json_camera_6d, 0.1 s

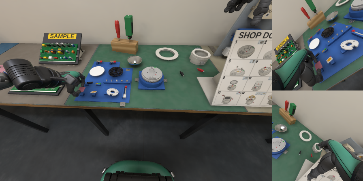R 294 -216 271, 1 62 79, 5 -79 61, 96, tips 15 -12 123, 21 106 124, 4 106 125, -13 107 122, -28 104 102. L -262 -3 467, 0 61 79, -10 79 -60, 12, tips 18 -27 107, 17 -65 108, 6 -45 65, -10 -41 59, -22 -41 53. Base. Head 3 37. Camera 1183, -1 -62 -78
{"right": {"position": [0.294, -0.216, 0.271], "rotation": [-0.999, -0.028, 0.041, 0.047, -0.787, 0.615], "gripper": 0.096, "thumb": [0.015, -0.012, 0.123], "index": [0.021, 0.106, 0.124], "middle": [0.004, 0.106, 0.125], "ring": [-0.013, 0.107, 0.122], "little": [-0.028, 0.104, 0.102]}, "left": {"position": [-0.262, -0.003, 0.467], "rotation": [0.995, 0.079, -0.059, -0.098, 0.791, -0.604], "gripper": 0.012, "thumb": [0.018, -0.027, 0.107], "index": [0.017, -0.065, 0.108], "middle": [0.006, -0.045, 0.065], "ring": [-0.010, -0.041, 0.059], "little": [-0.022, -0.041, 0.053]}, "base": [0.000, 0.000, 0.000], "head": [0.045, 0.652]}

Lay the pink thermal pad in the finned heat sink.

{"right": {"position": [0.294, -0.216, 0.272], "rotation": [-0.999, -0.028, 0.040, 0.047, -0.787, 0.615], "gripper": 0.096, "thumb": [0.015, -0.012, 0.123], "index": [0.021, 0.106, 0.124], "middle": [0.004, 0.106, 0.125], "ring": [-0.013, 0.107, 0.122], "little": [-0.028, 0.104, 0.102]}, "left": {"position": [-0.229, -0.023, 0.460], "rotation": [0.970, 0.193, -0.149, -0.244, 0.772, -0.587], "gripper": 0.000, "thumb": [0.018, -0.030, 0.106], "index": [0.018, -0.060, 0.106], "middle": [0.006, -0.045, 0.066], "ring": [-0.011, -0.042, 0.058], "little": [-0.021, -0.040, 0.053]}, "base": [0.000, 0.000, 0.000], "head": [0.046, 0.650]}
